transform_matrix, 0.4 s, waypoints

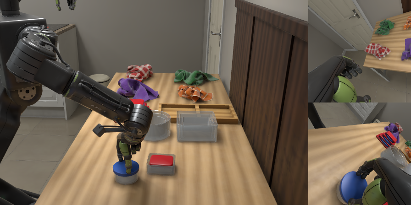R 138 -539 55, 0 2 -100, 36 93 2, 54, tips 15 11 124, 24 79 125, 7 79 124, -10 40 66, -22 39 59. L 395 373 445, 0 0 -100, -100 0 0, 55, tips 15 -12 124, 21 -82 126, 4 -82 125, -12 -83 122, -27 -84 109. Base. Camera -322 -1259 591, 58 73 -37, 78 -62 0
right matrix: -0.932 0.364 0.000 0.138 0.364 0.931 0.020 -0.539 0.008 0.019 -1.000 0.055; gripper: 0.054; thumb: 0.015 0.011 0.124; index: 0.024 0.079 0.125; middle: 0.007 0.079 0.124; ring: -0.010 0.040 0.066; little: -0.022 0.039 0.059
left matrix: 0.000 -1.000 0.000 0.395 -1.000 0.000 -0.003 0.373 0.003 0.000 -1.000 0.445; gripper: 0.055; thumb: 0.015 -0.012 0.124; index: 0.021 -0.082 0.126; middle: 0.004 -0.082 0.125; ring: -0.012 -0.083 0.122; little: -0.027 -0.084 0.109
base: 0.000 0.000 0.000

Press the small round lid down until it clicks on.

right matrix: -0.934 0.357 -0.007 0.136 0.357 0.934 0.003 -0.541 0.008 0.001 -1.000 0.061; gripper: 0.053; thumb: 0.015 0.016 0.124; index: 0.024 0.083 0.126; middle: 0.007 0.083 0.126; ring: -0.010 0.040 0.067; little: -0.021 0.039 0.059
left matrix: 0.000 -1.000 -0.001 0.397 -1.000 0.000 -0.001 0.370 0.001 0.001 -1.000 0.446; middle: 0.004 -0.081 0.125; little: -0.028 -0.085 0.109
